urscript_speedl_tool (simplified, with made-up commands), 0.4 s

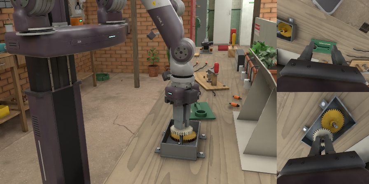R 118 335 726, -1 100 1, 81 0 59, 17. L 130 224 1000, 0 100 0, 7 0 100, 56. Base. Camera 416, -1 30 95, 100 4 0

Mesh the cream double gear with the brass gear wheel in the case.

right: speedl(in_tool([0.000, -0.001, 0.064, 0.01, -0.01, -0.18]), a=5)
right: rq_move(255)
left: speedl(in_tool([0.000, 0.000, 0.000, 0.00, 0.00, 0.00]), a=5)
left: rq_move(102)
set_base([0.000, 0.000, 0.000])
